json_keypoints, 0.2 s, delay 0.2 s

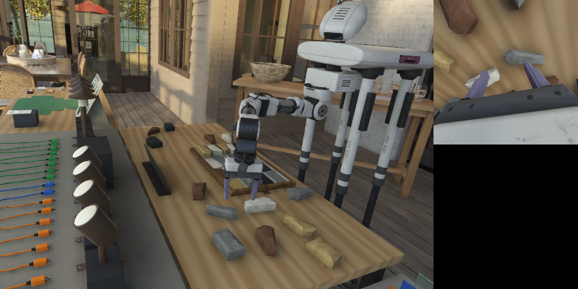R 812 341 80, 1 0 -100, 94 -35 1, 76. Base. Camera 1273 1069 564, -42 -84 -35, -90 42 8
{"arm": {"points": [811.3, 341.2, 200.1, 767.3, 357.9, 79.8, 857.4, 324.5, 80.5]}, "base": [0.0, 0.0, 0.000]}

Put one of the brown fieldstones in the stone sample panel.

{"arm": {"points": [811.4, 341.0, 200.3, 767.4, 357.7, 79.9, 857.4, 324.3, 80.7]}, "base": [-1.2, 10.8, 0.000]}
